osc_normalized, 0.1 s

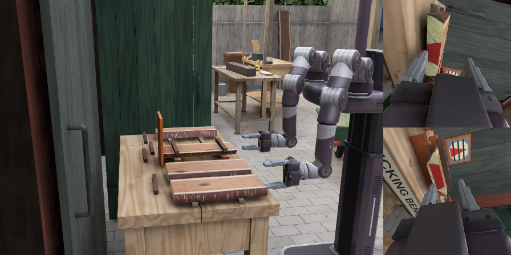R 482 -5 78, 100 1 0, 0 0 100, 46. L 509 383 67, 100 2 -6, 6 0 100, 80. Base. Camera 1005 1684 630, -15 -95 -26, -99 15 0

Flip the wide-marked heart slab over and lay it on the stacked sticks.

[0.000, 0.000, 0.000, 0.000, 0.000, 0.000, 0.01, 0.013, 0.002, -0.012, 0.000, 0.000, 0.000, -0.71, 0.000, 0.000, 0.000]
